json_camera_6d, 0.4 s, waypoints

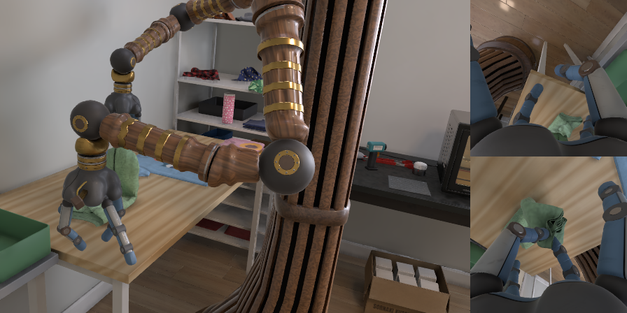R -396 -50 1439, -9 94 32, 96 17 -22, 1, tips 0 -12 174, 116 0 177, 0 8 172, -116 0 177. L -325 190 943, -9 94 32, -66 18 -73, 40, tips 0 30 179, 145 0 158, 0 -30 179, -146 0 157. Base. Camera 1427, 9 -94 -32
{"right": {"position": [-0.396, -0.050, 1.439], "rotation": [0.261, -0.285, 0.922, 0.961, 0.169, -0.220], "gripper": 0.001, "thumb": [0.000, -0.012, 0.174], "index": [0.116, 0.000, 0.177], "middle": [0.000, 0.008, 0.172], "ring": [-0.116, 0.000, 0.177]}, "left": {"position": [-0.325, 0.190, 0.943], "rotation": [0.744, 0.277, -0.608, -0.662, 0.183, -0.727], "gripper": 0.040, "thumb": [0.000, 0.030, 0.179], "index": [0.145, 0.000, 0.158], "middle": [0.000, -0.030, 0.179], "ring": [-0.146, 0.000, 0.157]}, "base": [0.000, 0.000, 0.000]}

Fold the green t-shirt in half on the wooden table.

{"right": {"position": [-0.402, -0.045, 1.418], "rotation": [0.260, -0.283, 0.923, 0.961, 0.170, -0.219], "gripper": 0.000, "thumb": [0.000, 0.001, 0.166], "index": [0.116, 0.000, 0.177], "middle": [0.000, -0.011, 0.159], "ring": [-0.116, 0.000, 0.177]}, "left": {"position": [-0.325, 0.190, 0.943], "rotation": [0.744, 0.277, -0.608, -0.662, 0.183, -0.727], "gripper": 0.039, "thumb": [0.000, 0.030, 0.179], "index": [0.146, 0.000, 0.158], "middle": [0.000, -0.030, 0.178], "ring": [-0.146, 0.000, 0.158]}, "base": [0.000, 0.000, 0.000]}
